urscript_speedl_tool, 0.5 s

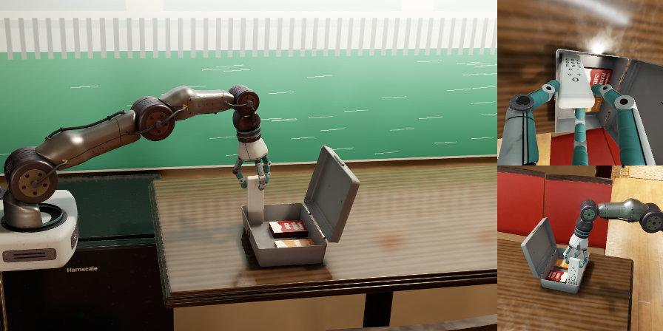R 44 671 1657, 20 98 9, 96 -18 -21, 40, tips 0 -37 124, 21 12 125, -16 9 123. Camera 1830, 1 35 94, 100 -3 0

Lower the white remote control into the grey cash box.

speedl(in_tool([-0.063, 0.029, 0.013, 0.02, -0.05, 0.06]), a=5)
rq_move(201)
set_thumb([0.000, 0.000, 0.000])
set_index([0.000, 0.000, 0.000])
set_middle([0.000, 0.000, 0.000])
